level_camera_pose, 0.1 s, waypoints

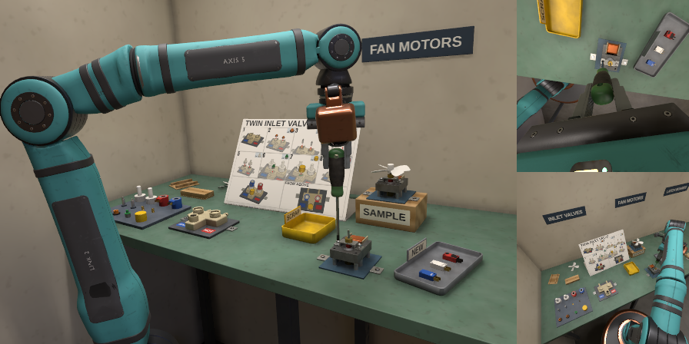R 148 186 783, 0 100 0, 97 0 -22, 31. Camera 411, -2 24 97, 100 7 0
R537546446500600500597500478031

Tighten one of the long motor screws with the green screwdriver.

R537547446500600500568500427022
